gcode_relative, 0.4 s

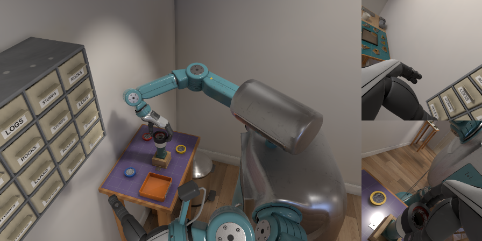R 474 -252 169, 0 0 -100, -98 18 0, 57, tips 15 10 124, 22 82 125, 4 82 125. L 445 384 555, 89 -43 -15, -40 -89 22, 96, tips 15 12 123, 21 -106 124, 4 -106 125. Base. Camera 272 578 971, 10 -76 -64, -99 -13 0

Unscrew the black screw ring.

T1 G91 G1 X0.0 Y-0.3 Z-0.6 A0.0 B0.0 C-44.1 S67.3
T1 M100 (thumb) -0.2 -4.2 0.1
T1 M100 (index) -0.8 5.1 0.0
T1 M100 (middle) 0.0 5.0 0.0
